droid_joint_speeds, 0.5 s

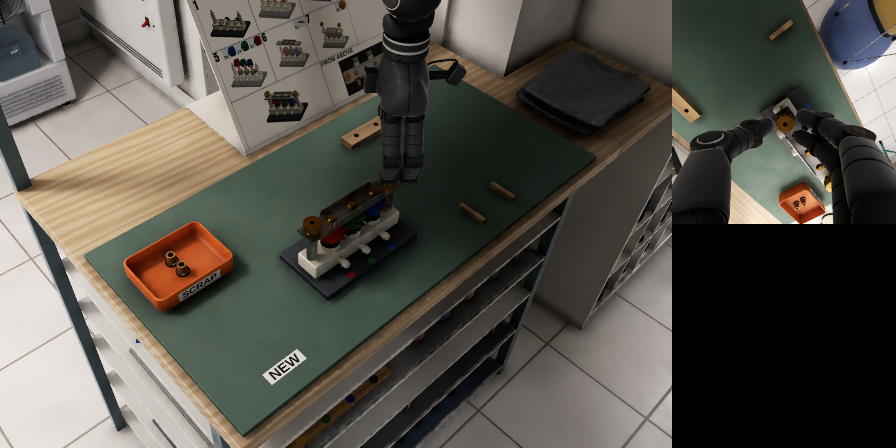R joints 124 27 -122 109 -64 25 33, 718 -98 139, -4 3 -100, -73 68 5, 28, tips 0 -26 177, 15 25 178, -15 25 178. Torso joints 605. Base. Camera 297 534 785, 44 -54 -72, -75 -66 4

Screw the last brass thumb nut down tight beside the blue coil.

[0.13, -0.14, -0.21, -0.01, 0.16, 0.10, -1.76, 0.81, 0.000, 0.000, 0.000, 0.000, 0.000, 0.000, 0.000, 0.000, 0.000, 0.001, 0.000, 0.000, 0.000]
